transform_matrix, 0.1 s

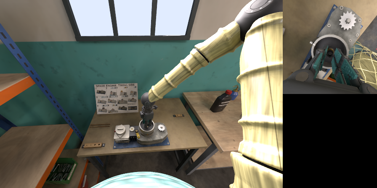R 549 -77 980, 0 0 -100, -97 -25 0, 24. Camera 137 -7 1575, 79 -6 -61, -7 -100 0
matrix: 0.249 -0.968 0.001 0.549 -0.968 -0.249 0.001 -0.077 -0.001 -0.001 -1.000 0.980; gripper: 0.024

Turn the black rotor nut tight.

matrix: 0.658 -0.753 -0.002 0.549 -0.753 -0.658 0.002 -0.077 -0.003 0.000 -1.000 0.979
